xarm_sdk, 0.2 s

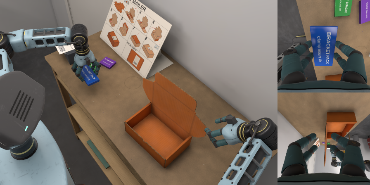R 593 -221 210, 3 64 -76, -100 -4 -7, 35, tips 19 -26 131, 19 26 131, -19 26 131, -19 -26 131. L 423 376 105, 0 0 -100, 100 -8 0, 53, tips 19 34 131, 19 -35 131, -19 -35 131, -19 34 131. Base. Camera 83 -454 1018, 39 50 -77, 79 -61 0
right.set_servo_cartesian([592.6, -220.7, 210.1, -175.1, 39.9, -84.8])
right.set_gripper_position(270)
right.move_thumb(18.6, -26.0, 131.1)
right.move_index(18.6, 25.7, 131.2)
right.move_middle(-18.6, 26.0, 131.1)
right.move_ring(-18.6, -25.8, 131.2)
left.set_servo_cartesian([423.1, 376.5, 104.9, -179.9, 0.0, 85.2])
left.set_gripper_position(400)
left.move_thumb(18.5, 34.1, 130.8)
left.move_index(18.6, -34.7, 130.9)
left.move_middle(-18.6, -34.6, 131.1)
left.move_ring(-18.6, 34.3, 131.0)
base.move(0.0, 0.0, 0.0)

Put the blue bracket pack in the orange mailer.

right.set_gripper_position(275)
right.move_thumb(18.6, -26.3, 130.4)
right.move_index(18.6, 26.1, 131.3)
right.move_middle(-18.6, 25.7, 131.4)
right.move_ring(-18.6, -25.9, 131.5)
left.set_servo_cartesian([438.5, 310.7, 113.2, -179.9, 0.0, 88.5])
left.set_gripper_position(290)
left.move_thumb(18.5, 26.6, 129.7)
left.move_index(18.6, -21.0, 129.0)
left.move_middle(-18.6, -21.0, 129.2)
left.move_ring(-18.6, 21.4, 129.3)
